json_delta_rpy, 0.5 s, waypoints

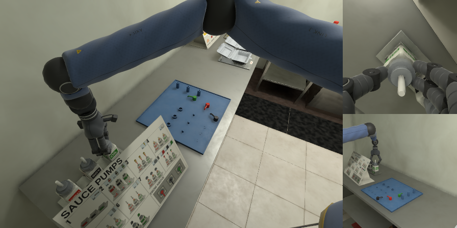R 907 -11 138, 0 -1 -100, -68 73 -1, 38, tips 0 -31 177, 15 30 178, -15 30 178. Base. Camera 479 161 729, 35 -58 -74, -85 -52 1

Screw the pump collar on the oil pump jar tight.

{"arm": {"position": {"x": -2.5, "y": -1.0, "z": 1.4}, "rotation": {"roll": 0.2, "pitch": -0.3, "yaw": -58.1}, "grip": 0.15, "thumb": {"thumb_x": 0.0, "thumb_y": 12.2, "thumb_z": -3.8}, "index": {"index_x": 0.0, "index_y": -9.2, "index_z": -3.1}, "middle": {"middle_x": 0.0, "middle_y": -9.2, "middle_z": -3.0}}}
